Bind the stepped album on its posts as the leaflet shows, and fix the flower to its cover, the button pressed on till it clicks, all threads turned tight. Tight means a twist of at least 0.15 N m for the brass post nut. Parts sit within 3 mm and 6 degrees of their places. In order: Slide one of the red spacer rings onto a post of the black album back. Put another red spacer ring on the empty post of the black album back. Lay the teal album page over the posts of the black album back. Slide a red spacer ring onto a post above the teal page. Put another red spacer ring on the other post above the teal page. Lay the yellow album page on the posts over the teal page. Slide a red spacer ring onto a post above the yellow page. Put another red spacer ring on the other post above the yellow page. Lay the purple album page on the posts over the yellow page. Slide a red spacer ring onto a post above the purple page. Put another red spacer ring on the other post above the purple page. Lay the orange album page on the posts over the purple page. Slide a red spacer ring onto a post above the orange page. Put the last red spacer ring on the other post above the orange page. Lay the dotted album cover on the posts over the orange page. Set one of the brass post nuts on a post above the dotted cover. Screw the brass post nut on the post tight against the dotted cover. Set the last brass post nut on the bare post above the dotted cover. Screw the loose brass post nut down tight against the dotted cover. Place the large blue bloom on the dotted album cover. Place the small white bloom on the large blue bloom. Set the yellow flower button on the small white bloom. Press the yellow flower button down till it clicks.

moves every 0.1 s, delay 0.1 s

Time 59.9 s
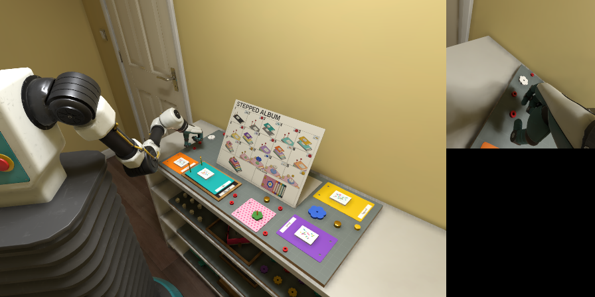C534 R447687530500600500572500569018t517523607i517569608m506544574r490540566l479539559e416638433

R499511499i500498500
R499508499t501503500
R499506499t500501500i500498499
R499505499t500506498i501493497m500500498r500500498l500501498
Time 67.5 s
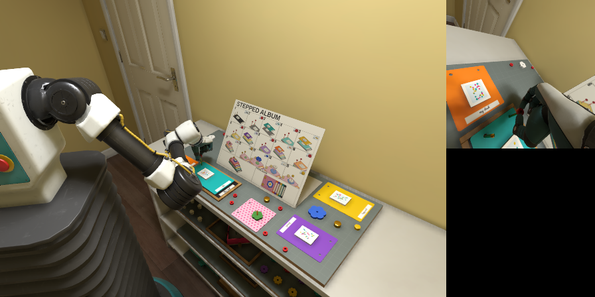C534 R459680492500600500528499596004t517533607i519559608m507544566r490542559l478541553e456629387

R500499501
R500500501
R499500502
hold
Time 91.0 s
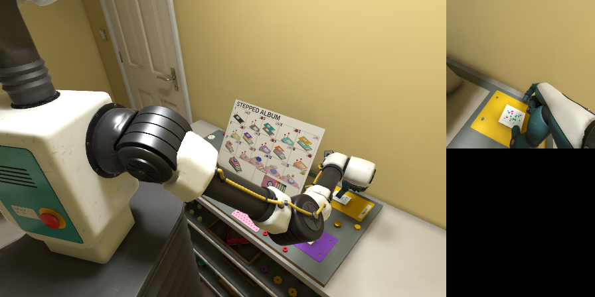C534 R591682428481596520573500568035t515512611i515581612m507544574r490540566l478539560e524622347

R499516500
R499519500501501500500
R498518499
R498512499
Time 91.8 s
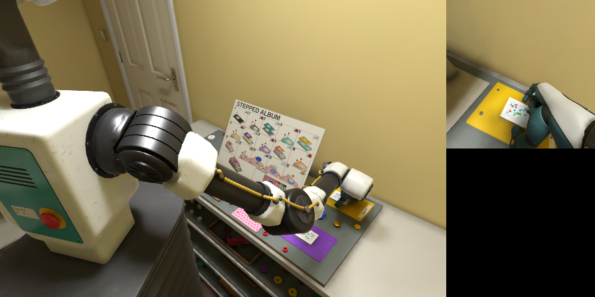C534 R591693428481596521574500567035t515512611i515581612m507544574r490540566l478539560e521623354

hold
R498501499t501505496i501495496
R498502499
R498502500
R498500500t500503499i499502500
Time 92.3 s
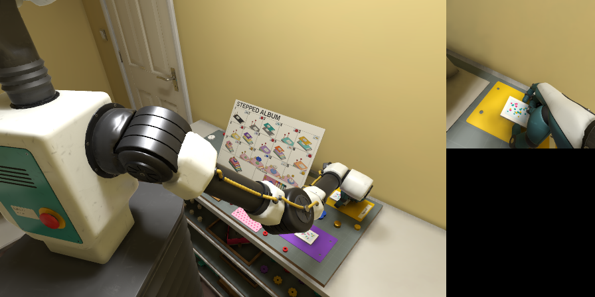C534 R591694428481596521574500567029t516516608i516577609m507544574r490540566l478539560e521623355

R498500500t499501500i499500500r500500499
Rt499503500i500496499m500500497r500500497l501501498
Rt500505500i501494499
Rm500500497r500500497l501501497
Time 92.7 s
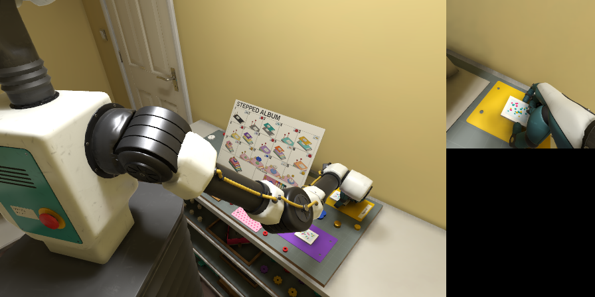C534 R591694428481596521574500567028t516517607i516577608m507544574r490540565l479539559e521623355

Rt500508499i501493498m500500497r500500497
Rm500500497r500500497l500500498
Rm500500497r500500497l500500498
R498495499m500500497r500500497l500500498
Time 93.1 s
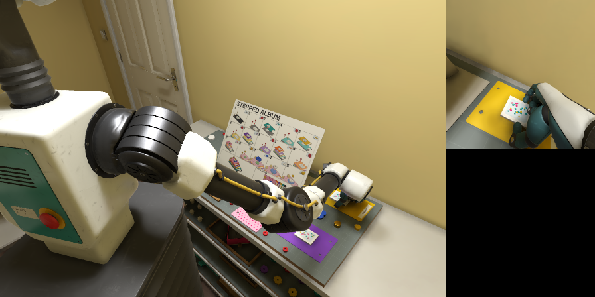C534 R591694428481596521574500567027t516517607i516576608m507544569r490540561l479540556e521623355

R498488499m500500497l500501498
R500478496m500500497r500501497l500501498
R500469489499501499500
R498465478498505498500t501508498m500501498l500501498
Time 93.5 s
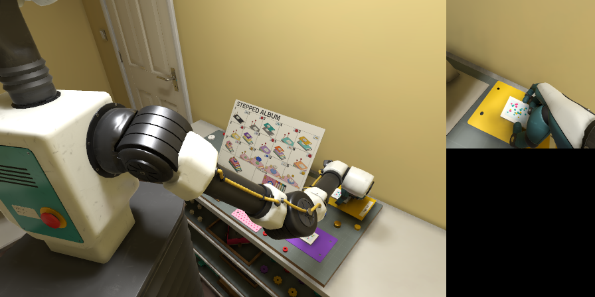C534 R591687426482596520574500567027t516518607i516575608m507544565r490541557l478541553e523623347

R493465468497511498500
R487468462497515497500m500501498r500501499
R479474463496517497500
R473478466495518497500
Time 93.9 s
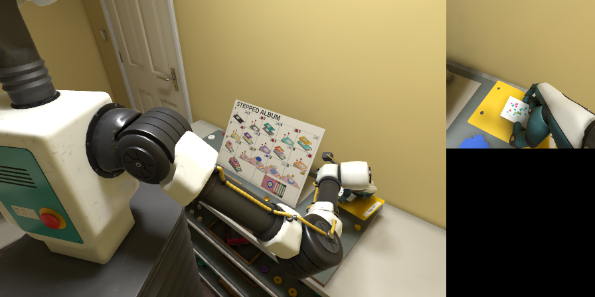C534 R588676414489598519584499554027t516518607i516576608m507545563r490542556l478542551e526619328

R467480468494520498500r499502499
R457481468493524498500
R448481471491526498500
R445482477491525498500
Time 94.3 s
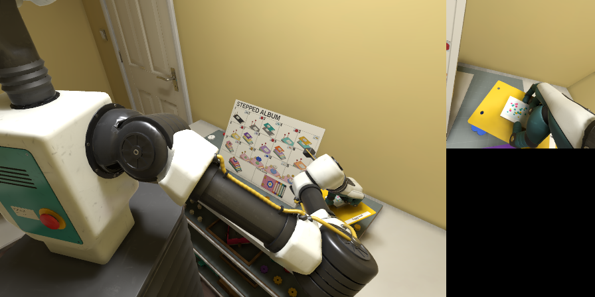C534 R572668400497599512597500526027t516518607i516576608m507545562r490543556l478542551e530606311

R446483485492522499500
R453487494494517500500
R461490501495513501500
R472495506496508501500
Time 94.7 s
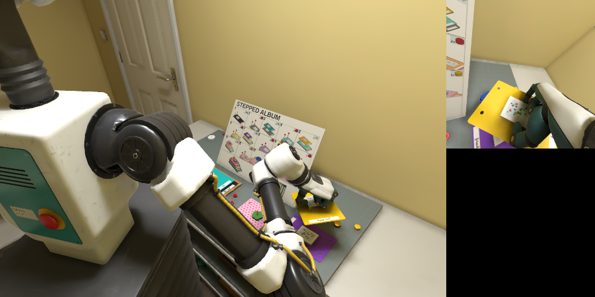C534 R552662395501600503600499498027t516518607i516576608m507545562r490543556l478542551e514625314

R481498508497505501500
R490500506
hold
hold
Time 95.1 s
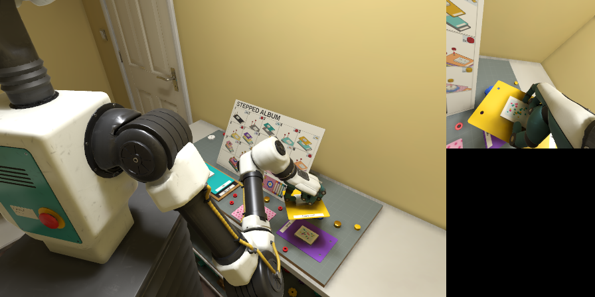C534 R546661397500600500600500491027t516518607i516576608m507545562r490543556l478542551e500637325

hold
hold
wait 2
R499500501
hold
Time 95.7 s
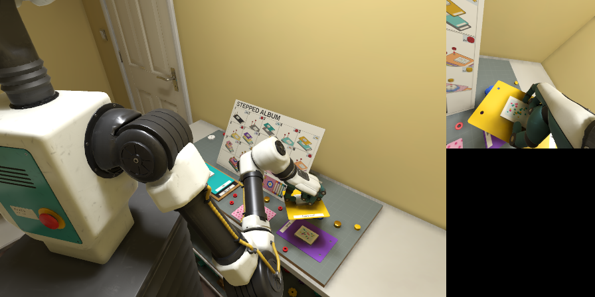C534 R546661397500600500600500491027t516518607i516576608m507545562r490543556l478542551e500638325

R499499501
hold
hold
hold
B498504506
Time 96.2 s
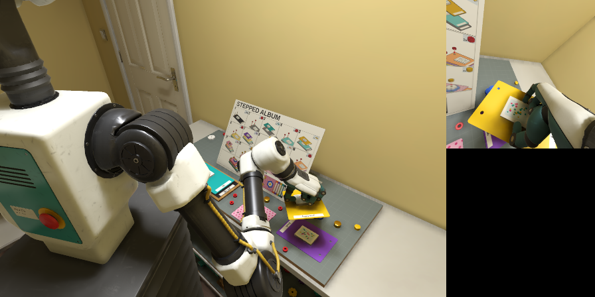C534 R546662397500600500600500491027t516518607i516576608m507545562r490543556l478542551e500638325

B495513518
B490524534
B485534548
B481541557
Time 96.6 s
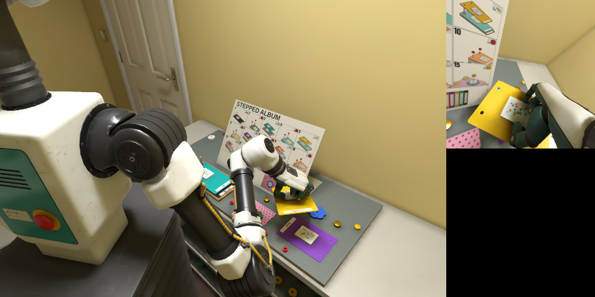C534 R535662406499600500600501498027t516518607i516576608m507545562r490543556l478542551e495638329

R496497499500500499500 B480544562
R500499499 B480544563
B481540558
B485533548
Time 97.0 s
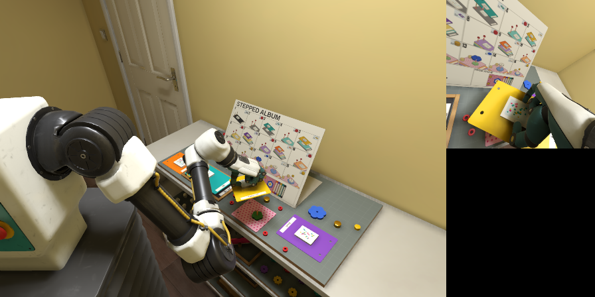C534 R501661422501600500599499517027t516518607i516576608m507545562r490543556l478542551e478638340

B489524535
B494513519
hold
hold
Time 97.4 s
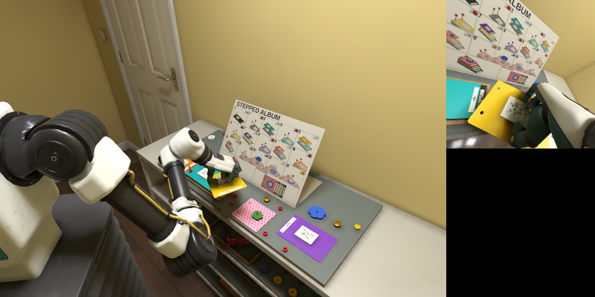C534 R485661427501600500597499525027t516518607i516576608m507545562r490543556l478542551e468637344

hold
hold
hold
hold
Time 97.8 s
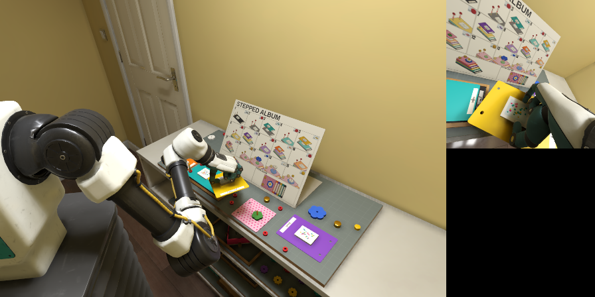C534 R487662428500600500597500525027t516518607i516576608m507545562r490543556l478542551e468638344

hold
hold
hold
R496501506501499500500
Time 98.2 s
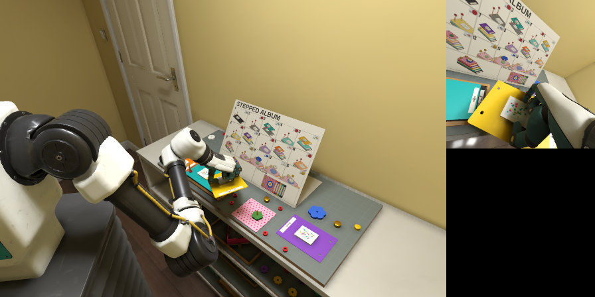C534 R486662427500600500597500525027t516518607i516576608m507545562r490543556l478542551e467638344

R492503513502497501500
R487506523504493501500
R485509532505489502500
R481513541508484504500
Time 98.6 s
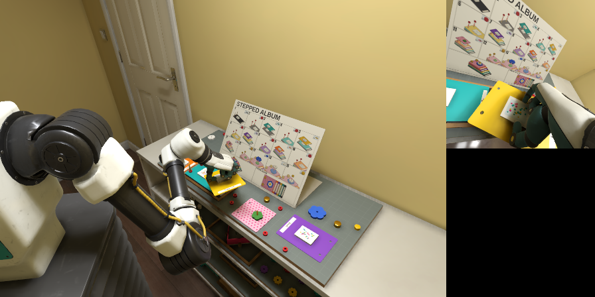C534 R483664434499600504595500532027t516518607i516576608m507545562r490543556l478542551e463640347

R479515547510480505500
R478516548510479506500
R480515545509481506500
R483512538508485505500
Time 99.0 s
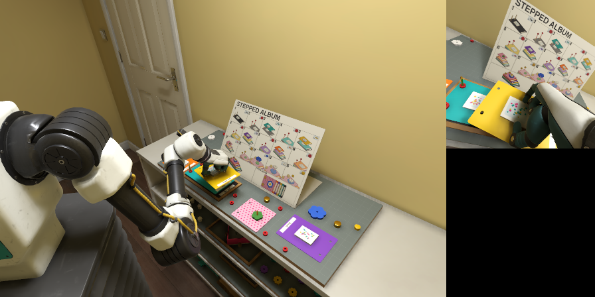C534 R475672456488598516581501559027t516518607i516576608m507545562r490543556l478542551e455642355

R486509531506489504500
R489506523504493503500
R492504515502496502500
R495502507501498501500
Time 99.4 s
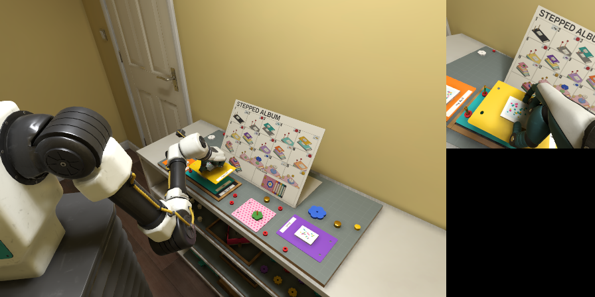C534 R470675467482596519573500568027t516518607i516576608m507545562r490543556l478542551e452642361

R498499502
hold
hold
hold
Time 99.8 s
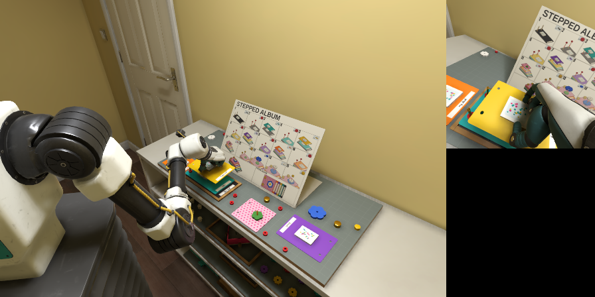C534 R470675468481596520573500569027t516518607i516576608m507545562r490543556l478542551e452642362

hold
R500498499
hold
R499498499
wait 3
R496499502500500501500
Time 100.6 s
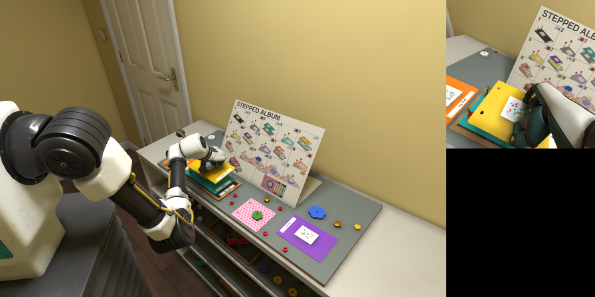C534 R470675468481596520573500569027t516518607i516576608m507545562r490543556l478542551e452642361

R492499506499500501500
R489500509498500502500
R487500510497500503500
R489500509497500503500t499508497i501494499
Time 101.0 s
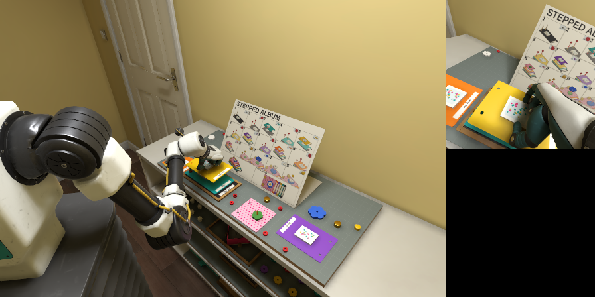C534 R467676470479596518573503569027t516518607i516576608m507545562r490543556l478542551e450642364

R492499507
R495500503
hold
R499498499
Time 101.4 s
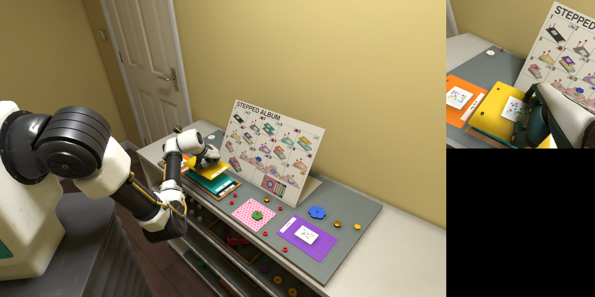C534 R464676473477596516573506568027t515519607i516577608m507545562r490543556l478542551e447642369

hold
hold
R499499499
R499501499t501506498
R499503499
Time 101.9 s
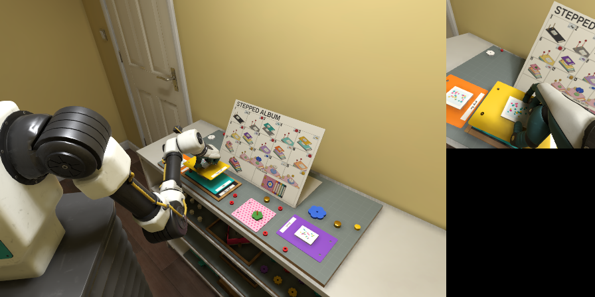C534 R464677473477596516573506568027t516519607i516577608m507545562r490543556l478542551e447642369

R499504499
R499504499
R499504500
R500504500
